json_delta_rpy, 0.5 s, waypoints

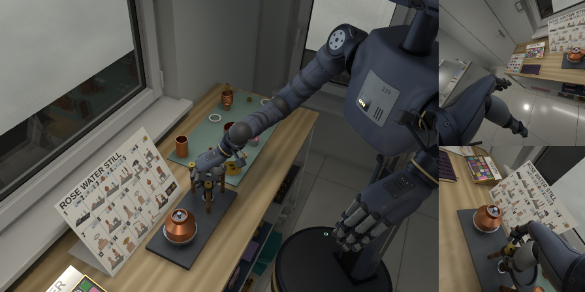R 560 -145 171, 0 0 -100, 98 -18 0, 34, tips 15 22 125, 24 71 126, 6 71 125, -10 41 65, -22 39 59. L 410 351 520, 0 0 -100, -100 0 0, 96, tips 15 12 123, 21 -106 124, 4 -106 125, -13 -107 122, -28 -104 102. Base. Camera 810 645 1077, -26 -70 -66, -94 33 2

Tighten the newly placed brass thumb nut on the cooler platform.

{"right": {"position": {"x": 1.7, "y": 0.2, "z": 1.8}, "rotation": {"roll": -3.5, "pitch": 3.7, "yaw": 12.6}, "thumb": {"thumb_x": -0.1, "thumb_y": -0.3, "thumb_z": 0.0}, "index": {"index_x": 0.0, "index_y": 0.1, "index_z": 0.0}, "middle": {"middle_x": 0.0, "middle_y": 0.1, "middle_z": 0.0}, "ring": {"ring_x": 0.0, "ring_y": -0.9, "ring_z": 0.7}, "little": {"little_x": 0.2, "little_y": 0.1, "little_z": 0.3}}, "left": {"position": {"x": 0.0, "y": -0.1, "z": 0.0}}}
